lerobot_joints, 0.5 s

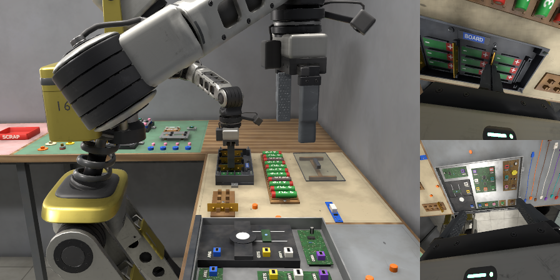R joints 141 81 -111 109 -72 115 -150, 330 -399 315, 0 0 -100, 0 -100 0, 110. L joints 78 65 -100 130 72 -77 60, 314 235 35, 0 0 -100, -13 -99 0, 1. Torso joints 375. Base. Camera 177 -937 449, 6 96 -27, 100 -7 -3
{"right_j1.pos": 141.4, "right_j2.pos": 80.7, "right_j3.pos": -111.5, "right_j4.pos": 108.6, "right_j5.pos": -72.3, "right_j6.pos": 115.1, "right_j7.pos": -149.7, "right_grip.pos": 100, "left_j1.pos": 77.6, "left_j2.pos": 65.3, "left_j3.pos": -100.4, "left_j4.pos": 129.8, "left_j5.pos": 71.8, "left_j6.pos": -77.1, "left_j7.pos": 59.7, "left_grip.pos": 1, "t1.pos": 375.1, "forward.pos": 0.0, "left.pos": 0.0, "turn_left.pos": 0.0}

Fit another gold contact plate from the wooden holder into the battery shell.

{"right_j1.pos": 141.4, "right_j2.pos": 80.7, "right_j3.pos": -111.5, "right_j4.pos": 108.5, "right_j5.pos": -72.3, "right_j6.pos": 115.1, "right_j7.pos": -149.7, "right_grip.pos": 100, "left_j1.pos": 77.5, "left_j2.pos": 65.2, "left_j3.pos": -100.5, "left_j4.pos": 129.7, "left_j5.pos": 71.7, "left_j6.pos": -77.0, "left_j7.pos": 59.7, "left_grip.pos": 13, "t1.pos": 375.1, "forward.pos": -0.2, "left.pos": 0.0, "turn_left.pos": 0.0}
